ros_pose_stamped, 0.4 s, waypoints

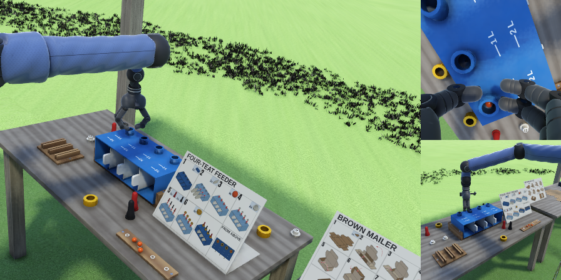R 931 -269 204, 1 0 -100, -56 83 -1, 25, tips 0 -24 159, 15 23 160, -15 23 160. Base. Camera -798 -1081 1093, 88 22 -43, 31 -94 14
pose: {position: {x: 0.9305, y: -0.2691, z: 0.2042}, orientation: {x: -0.291, y: 0.957, z: -0.001, w: 0.007}}
gripper: {position: 0.0249}
thumb: {thumb_x: 0.0000, thumb_y: -0.0245, thumb_z: 0.1587}
index: {index_x: 0.0152, index_y: 0.0229, index_z: 0.1603}
middle: {middle_x: -0.0152, middle_y: 0.0229, middle_z: 0.1601}
base: {forward: 0.0000, left: 0.0000, turn_left: 0.000}

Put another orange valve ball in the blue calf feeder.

pose: {position: {x: 0.8019, y: -0.3413, z: 0.1929}, orientation: {x: -0.299, y: 0.954, z: 0.002, w: 0.002}}
gripper: {position: 0.0250}
thumb: {thumb_x: 0.0000, thumb_y: -0.0244, thumb_z: 0.1587}
index: {index_x: 0.0152, index_y: 0.0236, index_z: 0.1603}
middle: {middle_x: -0.0152, middle_y: 0.0231, middle_z: 0.1600}
base: {forward: 0.0000, left: 0.0000, turn_left: 0.001}
